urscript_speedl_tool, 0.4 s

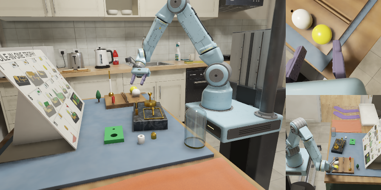R -63 196 967, -34 70 -63, -87 1 48, 52. Base. Camera 279, -1 27 96, 100 4 0

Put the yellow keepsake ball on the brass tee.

speedl(in_tool([-0.001, -0.002, 0.046, 0.00, 0.00, 0.00]), a=5)
rq_move(71)
set_base([0.000, 0.000, 0.000])
